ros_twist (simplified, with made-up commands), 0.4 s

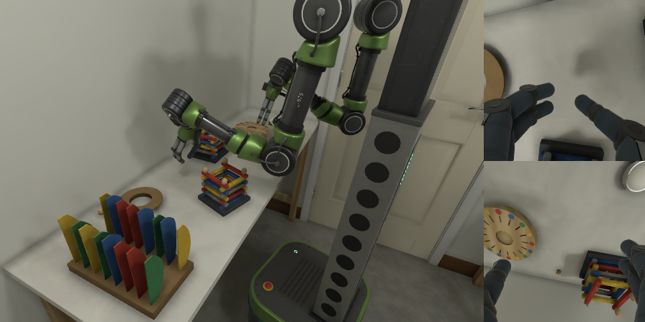R 411 -95 972, 30 0 -95, -45 88 -14, 125, tips 0 -72 145, 12 71 146, -12 70 146. L 482 301 886, 24 6 -97, -6 -100 -8, 23, tips 0 21 145, 12 -20 147, -12 -19 147. Base. Camera -204 877 1381, 52 -70 -50, -78 -62 5

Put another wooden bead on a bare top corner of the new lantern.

right_twist: {linear: {x: 0.000, y: 0.000, z: 0.000}, angular: {x: 0.00, y: 0.00, z: 0.00}}
right_gripper: {position: 0.125}
right_thumb: {thumb_x: 0.000, thumb_y: 0.000, thumb_z: 0.000}
right_index: {index_x: 0.000, index_y: 0.000, index_z: 0.000}
right_middle: {middle_x: 0.000, middle_y: 0.000, middle_z: 0.000}
left_twist: {linear: {x: -0.008, y: 0.118, z: -0.031}, angular: {x: 0.86, y: -0.29, z: -1.11}}
left_gripper: {position: 0.023}
left_thumb: {thumb_x: 0.000, thumb_y: 0.000, thumb_z: 0.000}
left_index: {index_x: 0.000, index_y: 0.000, index_z: 0.000}
left_middle: {middle_x: 0.000, middle_y: 0.000, middle_z: 0.000}
cmd_vel: {linear: {x: 0.000, y: 0.000}, angular: {z: 0.000}}
